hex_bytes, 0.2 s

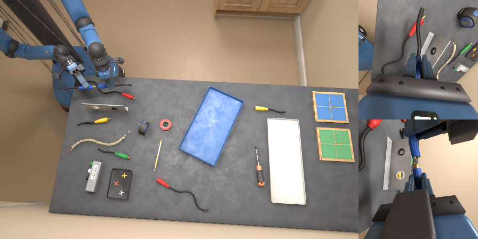R -480 1148 534, 60 20 -77, 16 -98 -12, 20. L -362 1158 549, 4 95 -30, 17 -30 -94, 17. Base. Camera 1297, -1 95 30, 100 1 0

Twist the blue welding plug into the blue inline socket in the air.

84A8318178247E87C0FFB800800800800800800FFF800800800
